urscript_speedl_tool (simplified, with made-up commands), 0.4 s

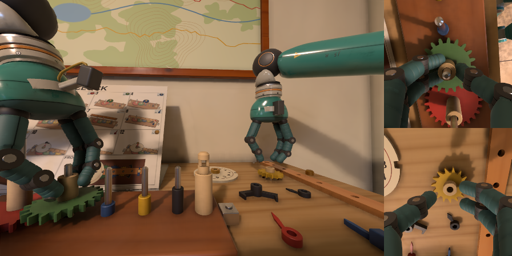R 197 65 330, 0 100 1, 100 0 6, 27, tips 0 -22 146, 12 21 147, -12 22 147. L -163 65 167, 28 96 0, -13 4 -99, 10, tips 0 15 145, 12 -11 146, -12 -12 146. Base. Camera 123, 0 -2 100, 100 0 0

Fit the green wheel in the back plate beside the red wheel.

right: speedl(in_tool([0.000, 0.000, 0.000, 0.00, 0.00, 0.00]), a=5)
right: rq_move(202)
right: set_thumb([0.000, 0.000, 0.000])
right: set_index([0.000, 0.000, 0.000])
right: set_middle([0.000, 0.000, 0.000])
left: speedl(in_tool([0.000, 0.000, 0.000, 0.00, 0.00, 0.00]), a=5)
left: rq_move(225)
left: set_thumb([0.000, 0.022, 0.006])
left: set_index([0.000, -0.020, 0.005])
left: set_middle([0.000, -0.019, 0.005])
set_base([0.000, 0.000, 0.000])
